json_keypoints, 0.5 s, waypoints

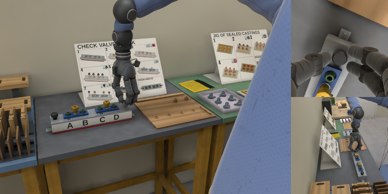R 709 -68 80, 0 0 -100, -100 7 0, 25, tips 0 -25 177, 15 22 177, -15 23 178. Camera -52 579 520, 65 -65 -39, -71 -70 0
{"arm": {"points": [708.5, -67.8, 200.3, 731.2, -69.8, 80.4, 686.4, -66.7, 80.3], "thumb": [0.0, -24.8, 176.5], "index": [15.2, 22.4, 177.3], "middle": [-15.2, 23.0, 177.7]}}

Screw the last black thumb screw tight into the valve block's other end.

{"arm": {"points": [707.7, -66.5, 200.6, 722.0, -48.9, 80.7, 693.9, -84.5, 80.6], "thumb": [0.0, -24.6, 176.4], "index": [15.2, 22.9, 177.8], "middle": [-15.2, 22.6, 177.6]}}
